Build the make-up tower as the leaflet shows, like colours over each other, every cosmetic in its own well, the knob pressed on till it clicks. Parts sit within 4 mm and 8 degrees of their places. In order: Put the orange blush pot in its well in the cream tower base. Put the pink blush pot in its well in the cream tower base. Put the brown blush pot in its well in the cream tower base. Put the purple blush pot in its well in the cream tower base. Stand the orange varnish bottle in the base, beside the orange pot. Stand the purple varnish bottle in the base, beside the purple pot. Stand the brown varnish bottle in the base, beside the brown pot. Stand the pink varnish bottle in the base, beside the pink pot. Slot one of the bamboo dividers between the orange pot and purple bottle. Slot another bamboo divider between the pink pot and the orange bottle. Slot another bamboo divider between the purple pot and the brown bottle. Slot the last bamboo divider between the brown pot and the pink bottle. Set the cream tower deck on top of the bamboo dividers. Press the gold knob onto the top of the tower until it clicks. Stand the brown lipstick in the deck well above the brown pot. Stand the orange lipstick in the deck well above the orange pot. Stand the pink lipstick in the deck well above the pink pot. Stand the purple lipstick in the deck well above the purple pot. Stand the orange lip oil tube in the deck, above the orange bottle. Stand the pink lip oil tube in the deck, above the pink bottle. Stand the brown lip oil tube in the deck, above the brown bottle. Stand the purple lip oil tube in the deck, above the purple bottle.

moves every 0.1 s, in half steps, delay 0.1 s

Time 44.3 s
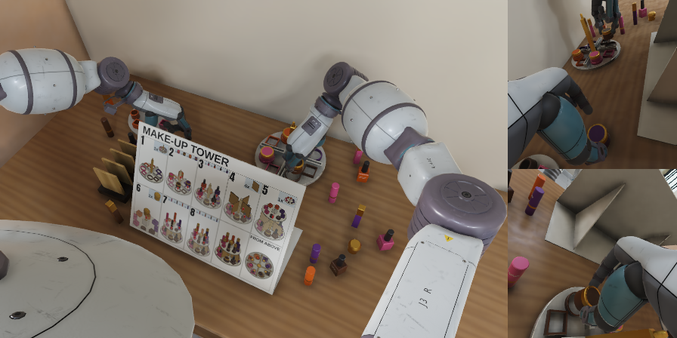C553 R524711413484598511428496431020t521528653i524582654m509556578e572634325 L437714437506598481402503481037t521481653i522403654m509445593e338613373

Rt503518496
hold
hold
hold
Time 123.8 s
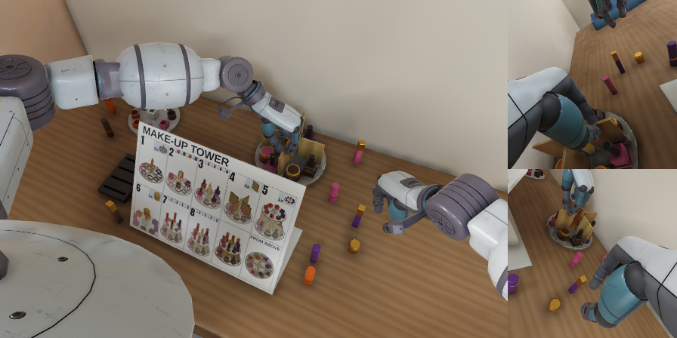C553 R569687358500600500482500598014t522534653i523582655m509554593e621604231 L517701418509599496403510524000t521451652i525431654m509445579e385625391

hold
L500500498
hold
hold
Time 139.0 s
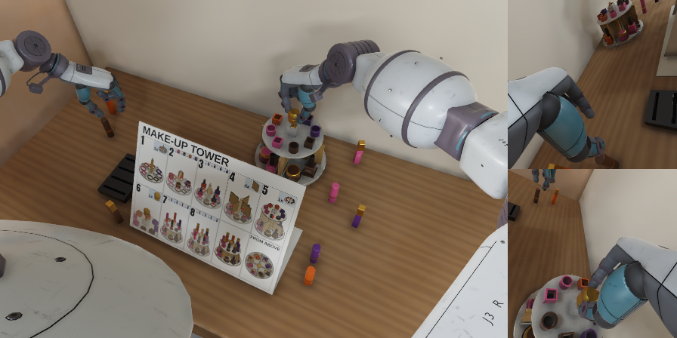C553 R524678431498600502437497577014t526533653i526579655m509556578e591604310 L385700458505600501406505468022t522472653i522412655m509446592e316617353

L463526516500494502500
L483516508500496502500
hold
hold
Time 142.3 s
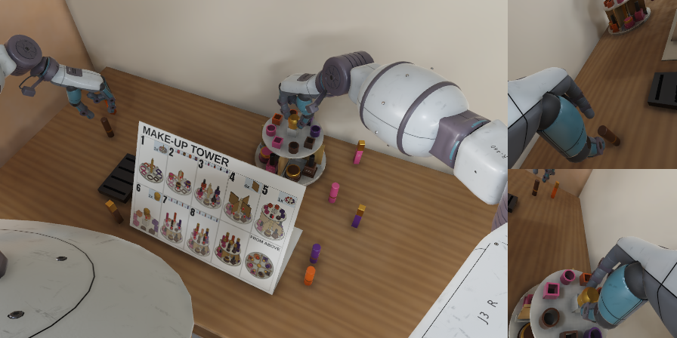C553 R524684432500600506437496577014t522533653i527578655m509556578e590607310 L382703460504600501406504465022t522472653i522412655m509446592e316618353

hold
R500498500t502523493i501476491 L501504496500494498500
R502500500t501508498i500492498 L503512493500488498500i500502500
R502500500t500499500i500501500 L500524492500488500500t500496500i501506500
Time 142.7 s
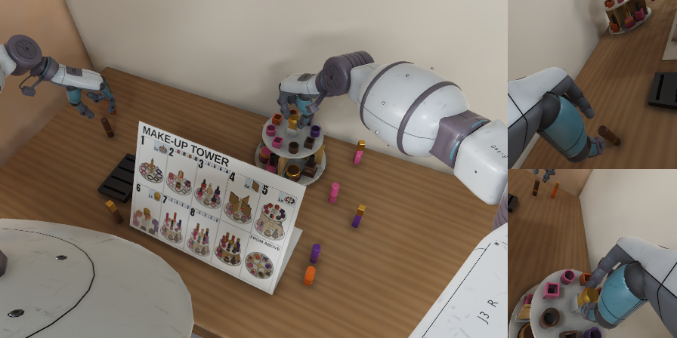C553 R524684432500600506437496577014t522533653i527578655m509556578e590608310 L382703459505600501407505463022t522472653i522412655m509446592e315618352

L501534494500490500500
Rt500499500 L501538496500494500500i501506500
Ri500500499 L502536498t500497500i501505500
Rt500497500i500502500 L500522500i500505500
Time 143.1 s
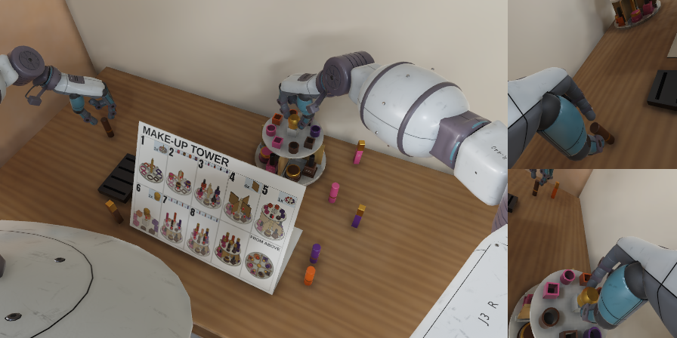C553 R524684432500600506437496577017t522531653i527581655m509556578e591608310 L382710458505600501410505457015t522468653i523419655m509445592e315620352

R500502500t499494500i498508500m500499504 Lt499497500i500505500
Rt499492500i497511500m500499507 Lt499497500i500505500
R500498500t500496500i496507499m500500507 Lt500496500i501505500
R503482497t500499500i497503499m500500507 Lt500496500i501506500
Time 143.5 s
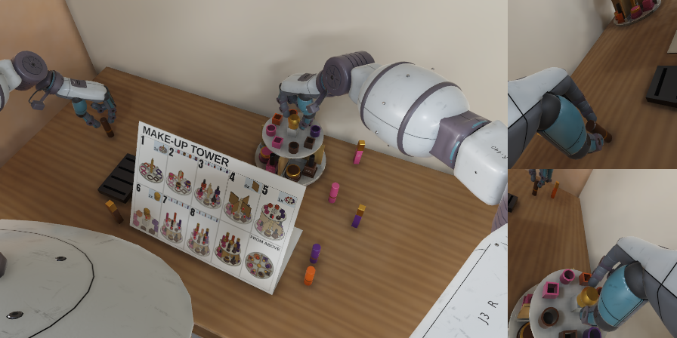C553 R524684432500600506437496577027t521525653i525590655m509555583e590608310 L382712458505600501410505457009t521465653i524425655m509445592e315620352

R509464492500498500500t500504500i498497500m500499509e508478490 Lt500501500i500502500
R531456473500492500500t500505500i499497500m500499506e525482472 Lt501495499i501507498m500500499
R555462451498486500500t500510499i500492499m500499501e543494450 L502498500t501488497i502513495m500501496e502492502
R576484435498482500500t500501500i500499500m500500501e553514433 L515488495t502482495i503516494
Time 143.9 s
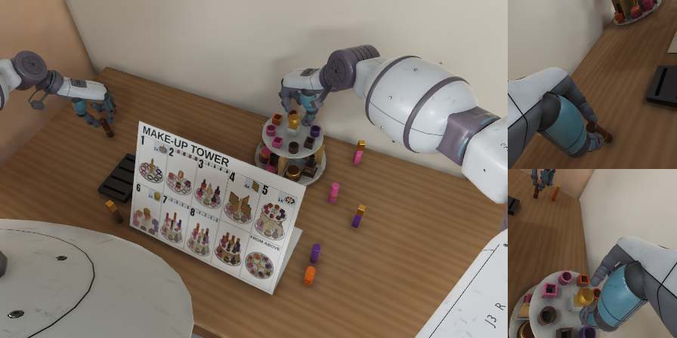C553 R530677427500600506433496574020t522530653i523587654m509554592e595605305 L382712458505600501410505457006t521464653i524429655m509446591e315620352

R583502427498480500500t500503499i500496499m499500500e552524430 L533474491m500500496
R583518421496478501500t500497501i500502501m499500502e551532424 L557468482500502500500t503481495i503516494m500500496
R577518418496478501500m500500501e546530427 L581460477500504500500m500500496
R571522413496476501500e543528423 L596464471500506500500m500500496
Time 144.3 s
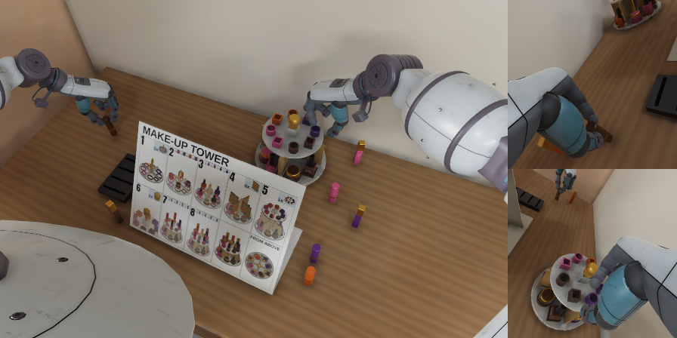C553 R544678414500600505424496565019t521531653i523586655m508554592e606610290 L390707456505600502409505458005t521463653i525429655m509446586e315617353

R567522410496476501500t500499500e539526424 L600466471500508500500
R560522407497474503500e535522425 L602468468m500500496
R551522401497472503500e531520426 L604468468500506498500
R535524396496472501500e528518429 L606470469500506498500m500500497
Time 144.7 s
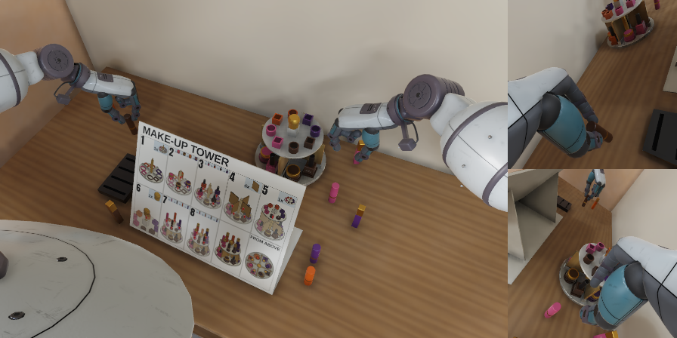C553 R558683393498600504413496549021t521529653i523587655m509554593e613615274 L413699449505600501407505462005t521463653i525429655m509446581e319615356

R520524393496472501500e524516429 L604470470500508498500m500499498
R496526393496472501500e521514434 L604472468500508500500
R476524395497472503500e516510441 L602468470500506500500
R454524399497474503500e512508452 L604472468500506500500
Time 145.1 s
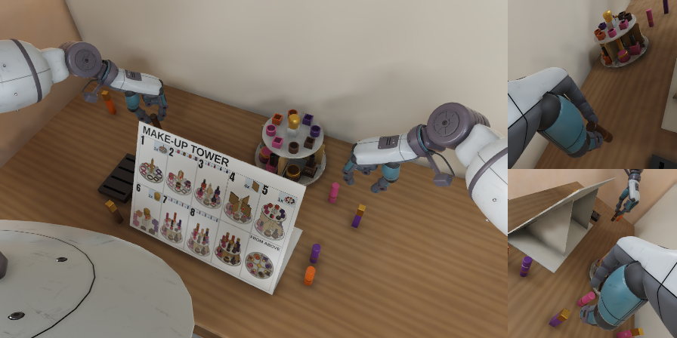C553 R558688371497600502405496531021t521529653i523587655m509554593e618617260 L435693442505600501406505467005t521463653i525429655m509445579e325613363

R440518409498476500500e508506461 L602468470500506498500
R427518415498476500500e505508474 L602472468500506498500
R421516419497478503500e504506479 L602468470500506498500
R421518419497480503500e503508483 L604472468500506500500
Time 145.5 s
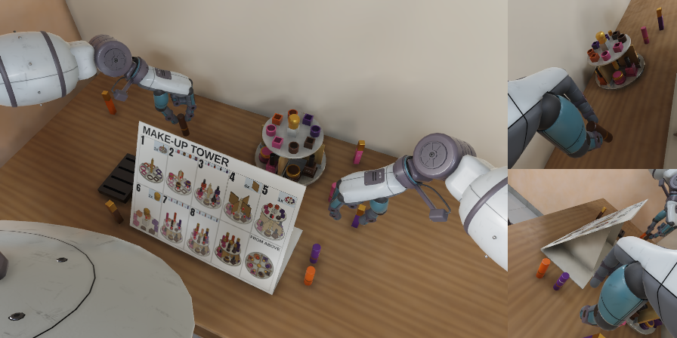C553 R547691356497600502402497517021t521529653i523587655m509554593e619618253 L453687437506600501405506470005t521463653i525429655m509445579e335610370

R426520420498480502500e501508487 L604470470500506500500
R431530425498480502500e500514492 L604470470500506500500
R440540437498484502500e500518498 L604470470500506500500
R461542461498490502500 L604468470500506498500
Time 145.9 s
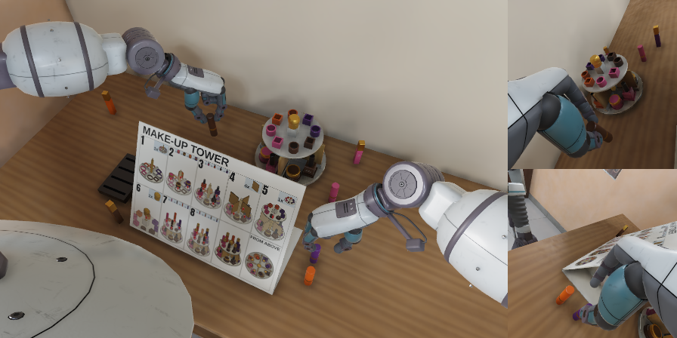C553 R531697339496600500400496503021t521529653i523587655m509554593e620620251 L477680430505600500403505475005t521463653i525429655m509445579e348606379

R482540481 L604472468500506498500t505482495i502516494m500499499
R495522497 L604468470502506500500e577478533
R498510498 L604470470502506500500e578476530
L604472468500506500500e584478529
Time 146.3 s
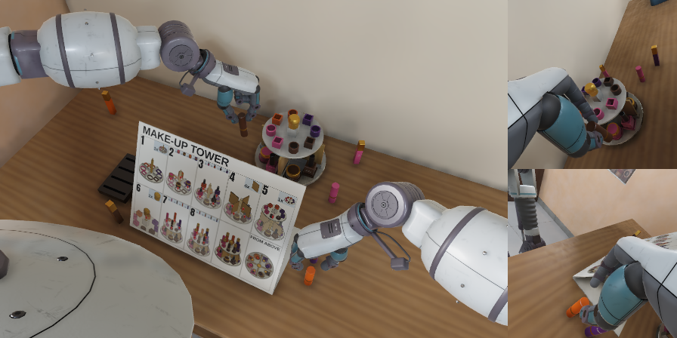C553 R528703336495600500400495501021t521529653i523587655m509554593e619623251 L495675425505600501402505479006t522463653i525429655m509444579e363603385

L602480468500506498500e585486527
L600486471502506498500
L590498473502506500500
L563514480500504500500
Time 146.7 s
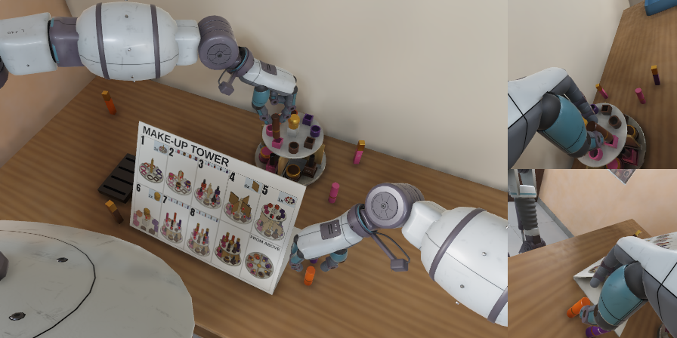C553 R528703336495600500400495501021t521529653i523587655m509554593e619623251 L516671418506600500402506483006t522463653i525429655m509444579e380601390

L535522491
L512518497
hold
hold
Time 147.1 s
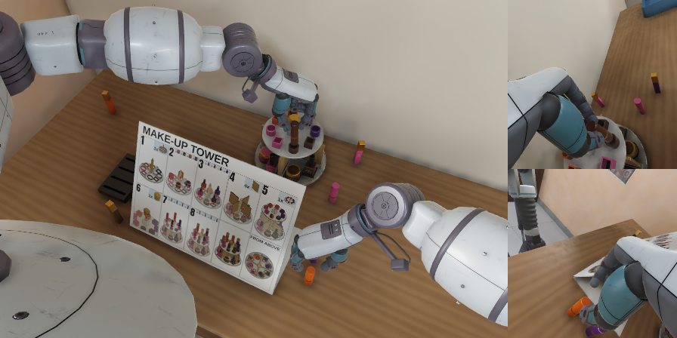C553 R528703336495600500400495501021t521529653i523587655m509554593e619623251 L523675416505600500401505484006t522463653i525429655m509444579e384603391

hold
L502502502501500504500e508488500
L504502501502500508500
L506502501500500510500
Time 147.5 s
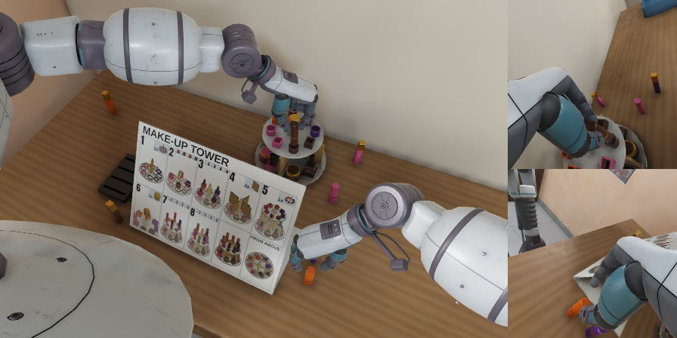C553 R528703336495600500400495501021t521529653i523587655m509554593e619623251 L523675417503600500401503484006t522463653i525429655m509444579e386601391

L506504501500500508500
L504506501
L502510502500500502500
L500514500
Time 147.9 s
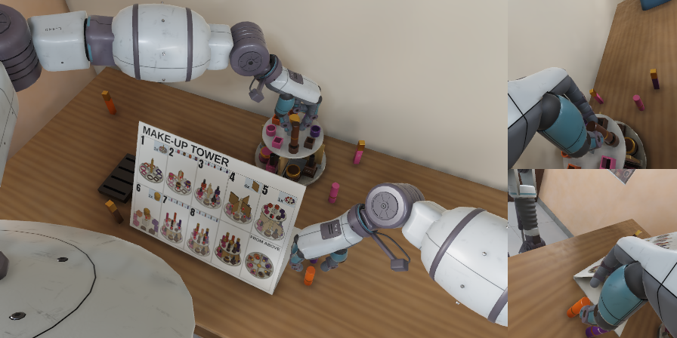C553 R528703336495600500400495501021t521529653i523587655m509554593e619623251 L524677417500600500401500484006t522463653i525429655m509444579e389600392

L500516500
L500520500
L500522500
L500522500
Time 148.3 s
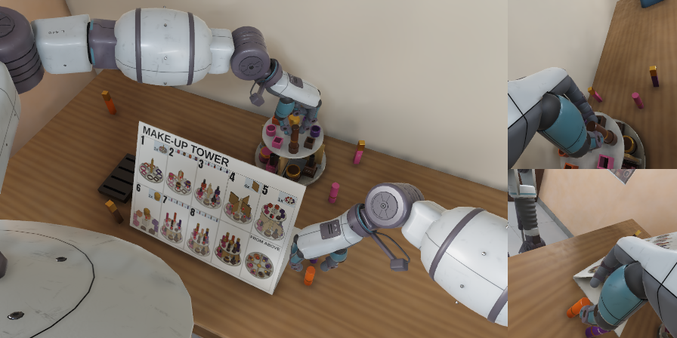C553 R528703336495600500400495501021t521529653i523587655m509554593e619623251 L524680417499600500401499484006t522463653i525429655m509444579e389602392

L500518498
hold
L500502500
hold
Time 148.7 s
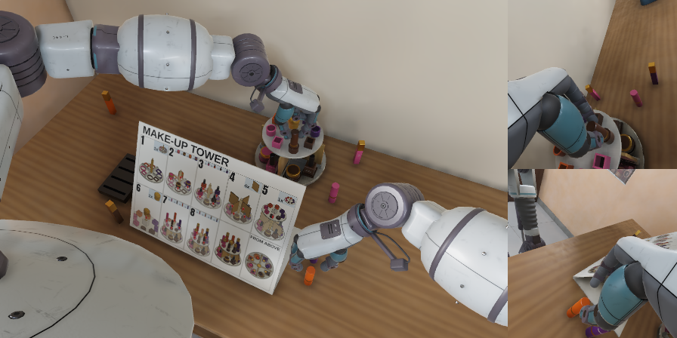C553 R528703336495600500400495501021t521529653i523587655m509554593e619623251 L524683417499600500401499484006t522463653i525429655m509444579e389604392

hold
R502506502500504500500 Lt502486496i502512496
R502512502500510500500t500502500i500497500 L500498500t501495499i501504499
R504522501500512500500t500506500i500494500 Lt500501500i500499500
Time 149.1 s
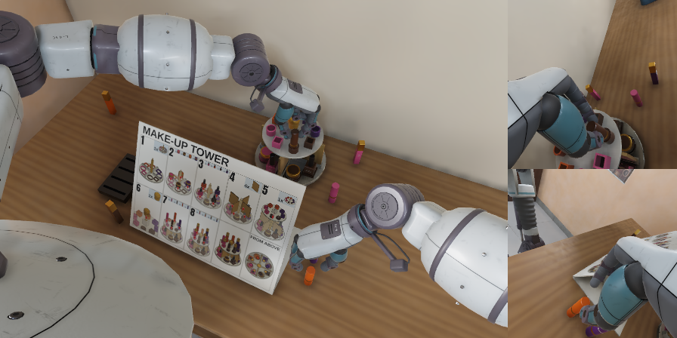C553 R528704336495600500400495505020t521530653i523586655m509554593e619623250 L524682417499600500401499484007t522463653i525428655m509444579e389604392

R504530501500512500500i500494500
R502536500t500505500i501493500 Lt500501500
R500534500t500504500i501493500 Lt501501500i500500499
R500522500t500504500i501494500 Lt500503500i499498500
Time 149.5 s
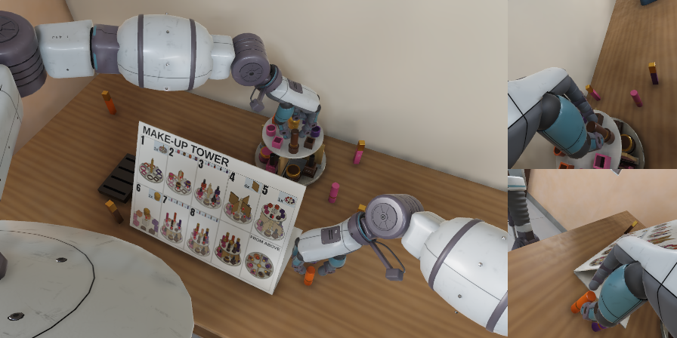C553 R529710336495600500401495509010t522536653i524578655m509554593e619626250 L524682417499600500401499484009t522465653i525427655m509444579e389604392

Rt500504500i501494500 L500496500t500507500i498490500m500502503
Rt500505500i501494500 L496482501i498488500m500501504e498484498
Rt500503499i500496499 L490462500t500503500i499492500m500501510
Rt500509497i501490496m500500497 L472442502t500499500m500499506
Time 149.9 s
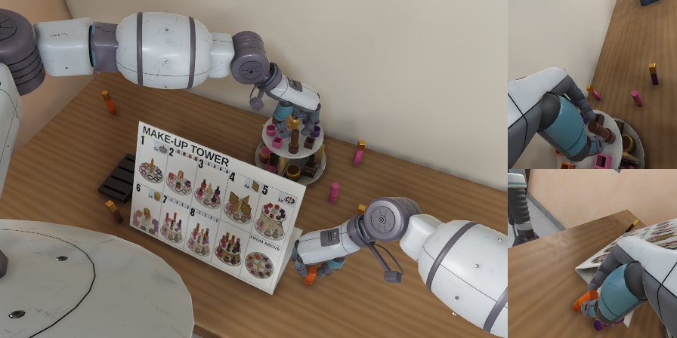C553 R529711337495600500401495509006t521538654i524574656m509554593e619627250 L522677417499600500401499484020t522471653i523416655m509446586e388601392

Rt501516495i502484494m500499496 L448436505t500498500m500500504
Rt502518495i503483494 L422440510t500497500m500500503e422476482
R498496500i503483494m500500496 L406452512498498500500m500500503e413484478
R498480500m500500496e502486500 L396468512498498500500e408492473
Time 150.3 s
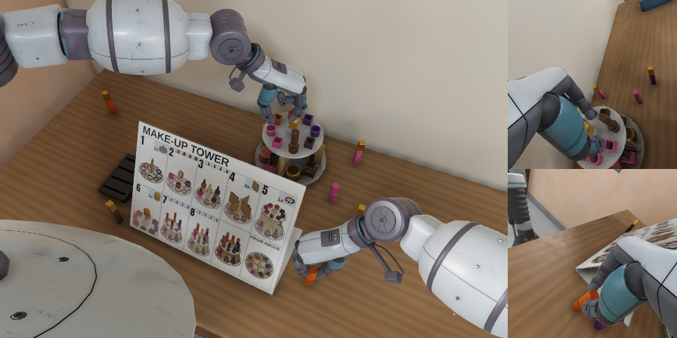C553 R529711336495600500401495509004t521539653i524573655m509553589e619627250 L509667418500600501401500483018t522469653i523416655m509445589e374597388

R501458504m500500496e503476497 L394478512m500500503e405500469
R508432510500502500500m500500496e505468493 L394486512e409504466
R516414519500504500500e504466491 L394490512e409508466
R527406533500508500500m500500496e503464495 L395490514498498500500m500500501e412510461
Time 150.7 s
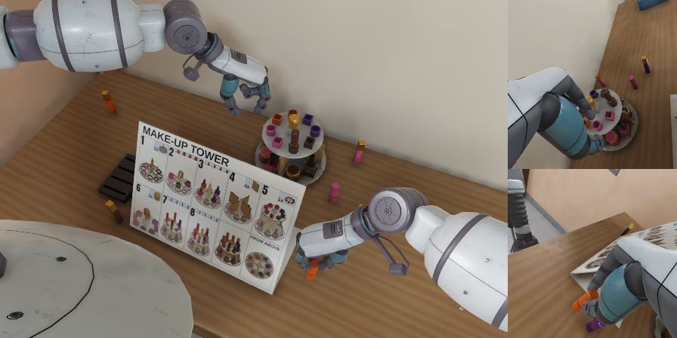C553 R531696339495600501401495511004t521539653i524573655m509554583e620621248 L485663421500600501401500483017t522468653i523416655m509446592e355597382

R538412545500510500500e502468502 L392492513e417512454
R552426561498512500500m500501497e499474513 L392490513e419512454
R560444571498514500500e497480523 L393490515e424512451
R566464580498514498500e496486528 L395492514500498500500e424512453
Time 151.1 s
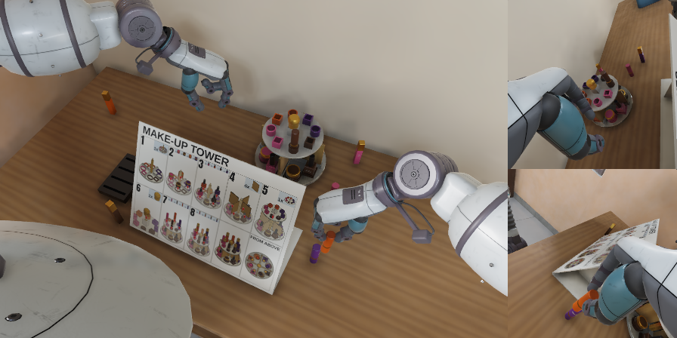C553 R540683349495600500402495519004t521539653i524573655m509555580e620615250 L466661423500600500402500482017t522468653i523416655m509446592e338600372

R571478583500516498500m500501499e495492532 L395492514e430514449
R570484587502518498500e493494536 L394488512e435512446
R566490588500518498500e491498543 L394490512498498502500
R559490594500518498500e488496550 L399490513
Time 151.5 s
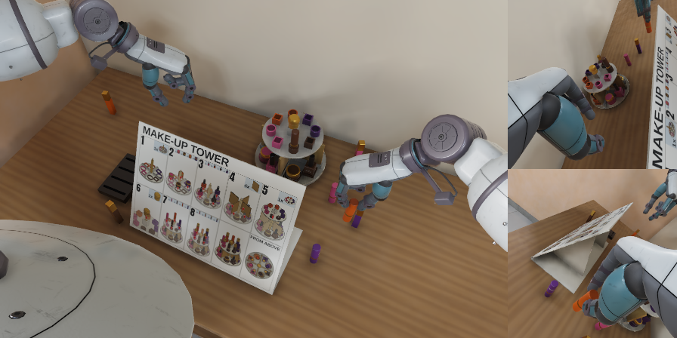C553 R554679367495600500405495530005t521539653i524573655m509556579e618614257 L444659426500600501402501481017t522468653i523416655m509446592e324603361

R552492599502520498500t503518494e484496559 L409492513
R541492604502522498500e481496563 L428496509
R529492606502522498500e477494572 L452496506498500500500
R511492610502524498500e473494573 L476500503
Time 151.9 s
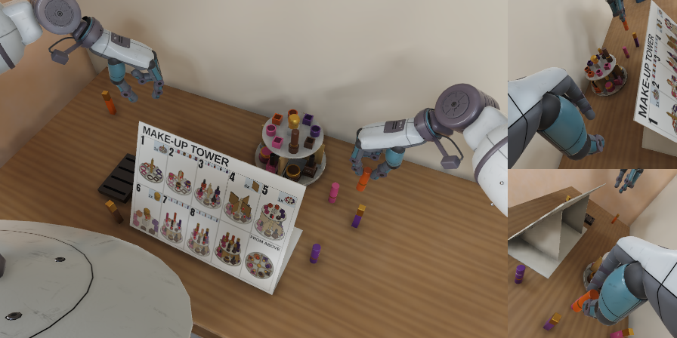C553 R562677387495600500410495543005t521539653i524573655m509556579e615614271 L429658427500600500402500480017t522468653i523416655m509446592e316605354

R495490611502524498500e468492578
R474488608502522498500e462488582
R459492603502522498500e460488580
R441490596503520497500e459486574
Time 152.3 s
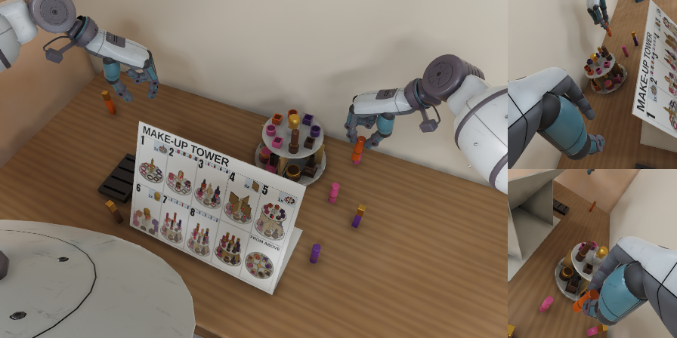C553 R558675412496600501419496559005t521539653i524573655m509556579e607612287 L428658428500600500402500480017t522468653i523416655m509446592e316605353

R431492588503520497500e456486573
R424490584504518499500e454484571 L500498500
R421492580502518500500t504517495e449484570
R419496581502518500500e444486573
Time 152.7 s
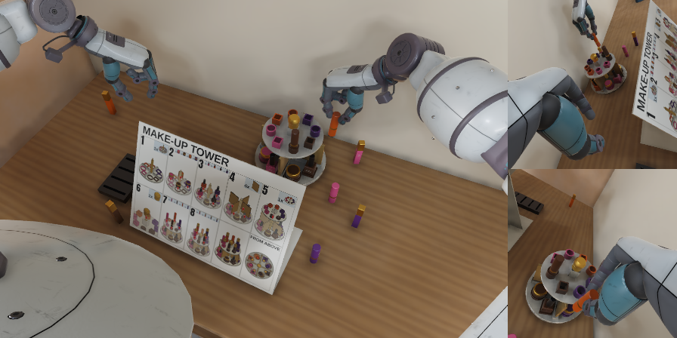C553 R543673428496600501427496568005t522539653i524573655m509556579e597609303 L428658428500600500402500480017t522468653i523416655m509446592e316605353

R419496581502518500500e440486572
R422500576502516500500e438486566
R429504568502514500500e441490560
R448510552503512497500
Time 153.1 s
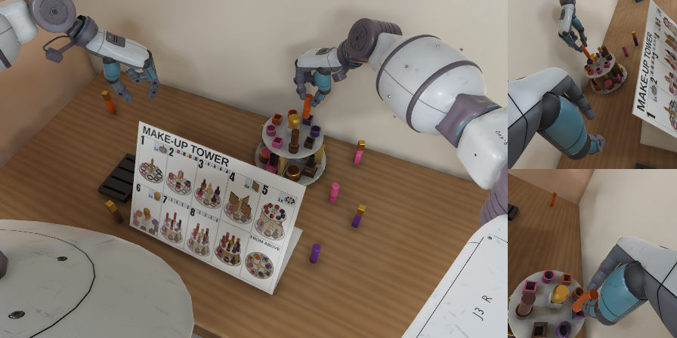C553 R529672442496600502434496575005t522539653i524573655m509556579e584606317 L428658428500600500402500480017t522468653i523416655m509446592e316605353

R466518532
R485512515502504500500
hold
hold
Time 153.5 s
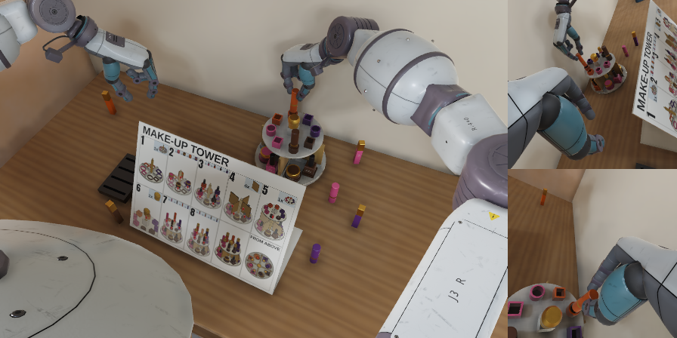C553 R525674446497600502437496577005t522539653i524573655m509556579e580607320 L428658428500600500402500480017t522468653i523416655m509446592e316605353

R500502498502500500500
hold
hold
R498500502500500498500
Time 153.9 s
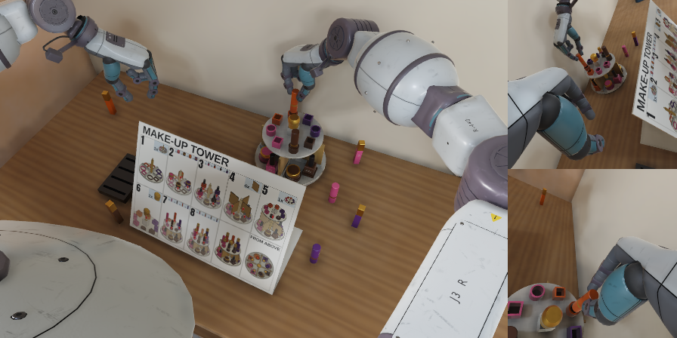C553 R525675446497600503437496577005t522539653i524573655m509556579e581607320 L428658428500600500402500480017t522468653i523416655m509446592e316605353

R497502503497500497500
R495506503
R496510501
R500512500
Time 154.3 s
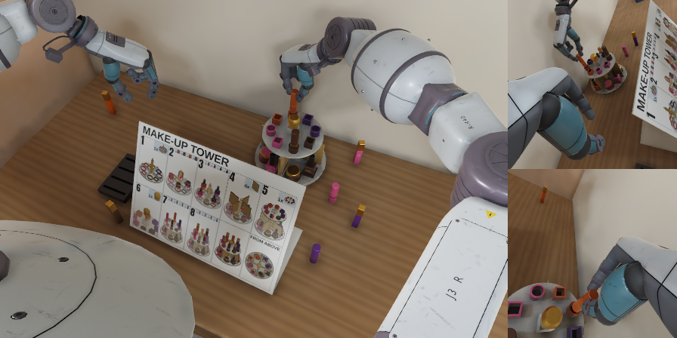C553 R524676447499600502437498577005t522539653i524573655m509556579e579607321 L428658428500600500402500480017t522468653i523416655m509446592e316605353

R502514500
R502518500
R500522498
R498522500
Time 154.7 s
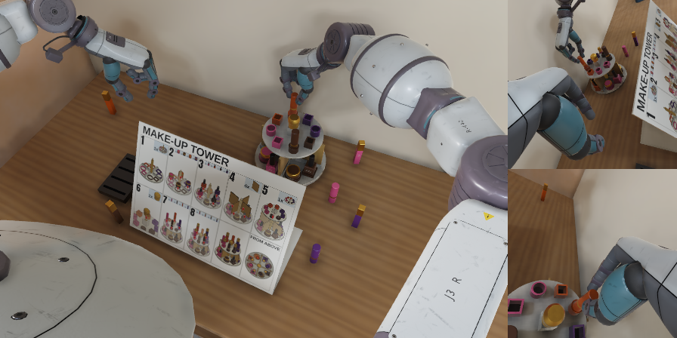C553 R525679447498600502437498577005t522539653i524573655m509556579e579609321 L428658428500600500402500480017t522468653i523416655m509446592e316605353

R500518500
hold
hold
hold
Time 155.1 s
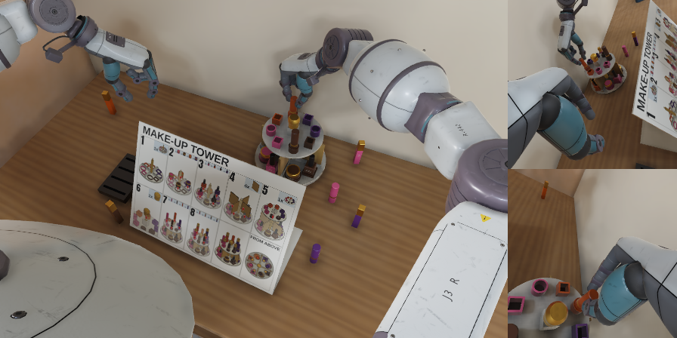C553 R524681447499600502437498577005t522539653i524573655m509556579e579611321 L428658428500600500402500480017t522468653i523416655m509446592e316605353

R500502500
Rt502513497i502487496
Rt501504499i501496499
R500500500t500499500i500501500
hold
Rt500499500
Ri500501500
Rt500497500i499503500
Rt500493500i498509500m500499503
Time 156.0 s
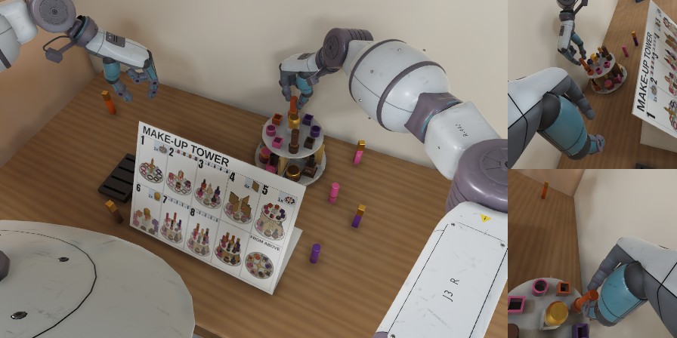C553 R524681447499600502437498577010t522536653i524577655m509556579e579611321 L428658428500600500402500480017t522468653i523416655m509446592e316605353

R500496500t500492500i498509499m500497505
R502480498t500496500i499506500m500497507e502482498
R506462489t500501500i500501500m500500508e510470490
R519454463t500499500i500502500m500501507e534464468
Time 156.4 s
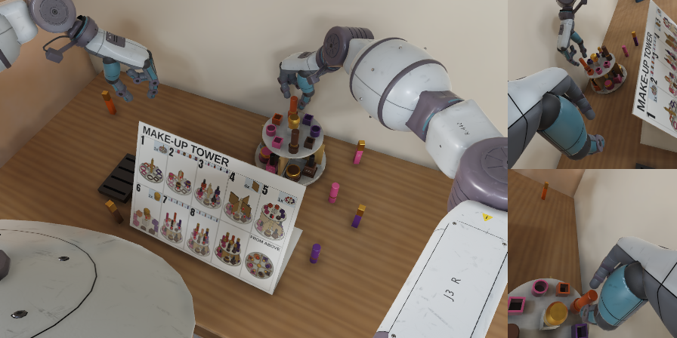C553 R525676445499600502437498577017t522531653i523584655m509553588e580607321 L428658428500600500402500480017t522468653i523416655m509446592e316604353

R533464434i500503500e559470442
R545488413500500502500m500500503e574480423
R549510404m500501502e574492417
R549530402e570506416
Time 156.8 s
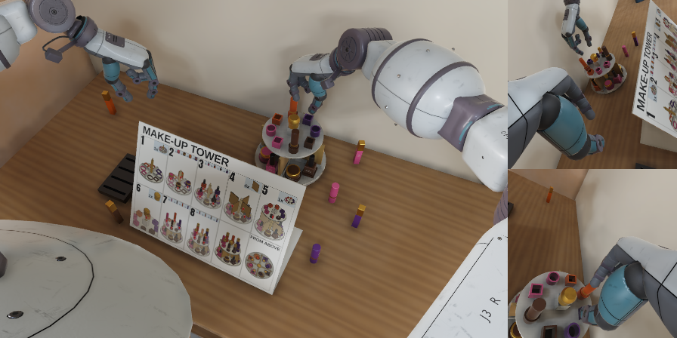C553 R533674430498600503437497578021t521529653i523587655m509554592e593603307 L428658428500600500402500480017t522468653i523416655m509446592e316604353

R547542404e563512419
R546546408500500502500e559514414
R546548408e553516415
R544554409e546522421
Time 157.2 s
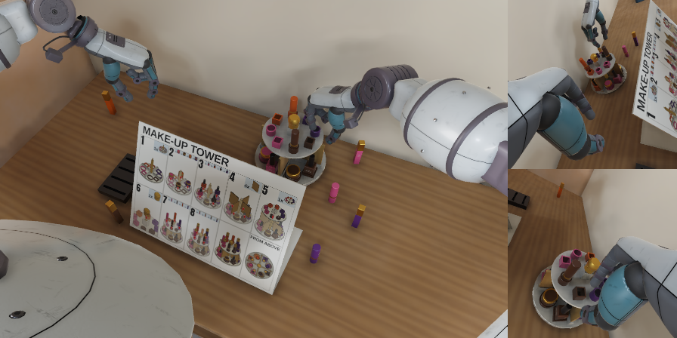C553 R543685409498600504437496578021t521529653i523588655m509555592e606605289 L428658428500600500402500480017t522468653i523416655m509446592e316605353

R543560413498498502500e539526426
R537568425e531532436
R530568440498500502500e524532448
R517562464e512528471
